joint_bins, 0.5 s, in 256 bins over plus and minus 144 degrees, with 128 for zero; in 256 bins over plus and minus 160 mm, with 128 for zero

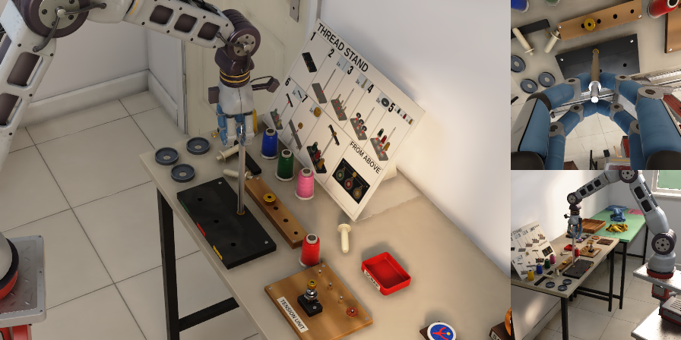R joints 73 27 96 0 57 102, 446 -539 239, 0 -1 -100, -100 -9 0, 7, tips 18 -12 146, 18 11 146, -18 5 143, -18 -4 143. Torso joints 421. Camera -892 -281 1363, 73 -17 -66, -20 -98 3

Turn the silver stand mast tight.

127 129 126 128 129 177 0 127 110 139 127 152 145 128 147 142 128 109 142 128
